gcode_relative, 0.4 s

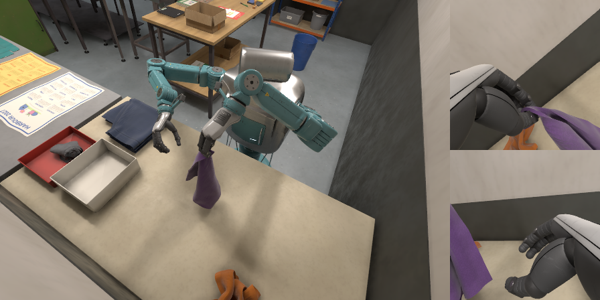R 573 -137 1025, 22 76 -62, 97 -13 18, 43, tips 15 18 124, 21 76 125, 4 77 125. L 611 59 1186, 23 -8 -97, -97 -2 -23, 0, tips 17 -41 123, 23 -55 125, 5 -52 123. Base. Camera 923 282 1684, -55 -29 -79, -54 84 7

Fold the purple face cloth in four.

T1 G91 G1 X-5.1 Y3.1 Z-12.3 A9.5 B3.3 C-10.3 S43.7
T2 G91 G1 X-3.2 Y1.1 Z9.2 A1.9 B-0.1 C0.0 S0.0
